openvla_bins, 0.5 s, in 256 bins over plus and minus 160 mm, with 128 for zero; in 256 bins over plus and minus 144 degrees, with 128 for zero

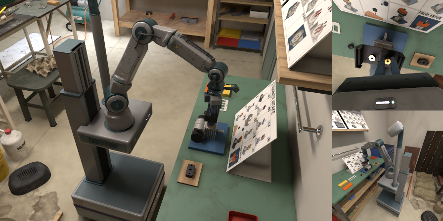R 214 14 1260, 0 77 64, 2 64 -77, 16. Base. Camera 987, 0 -77 -63

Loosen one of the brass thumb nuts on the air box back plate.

128 127 127 128 85 93 25 128 128 128
